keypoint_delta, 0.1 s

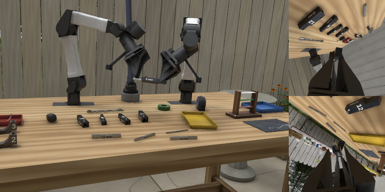R -28 173 1187, 49 65 -58, 28 51 81, 32. L 84 180 1133, -78 61 -14, -27 -53 -81, 12. Camera 360, 1 21 98, 100 -5 0

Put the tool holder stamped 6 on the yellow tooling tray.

R480490511504500505502495497 L500501500503504509497494493
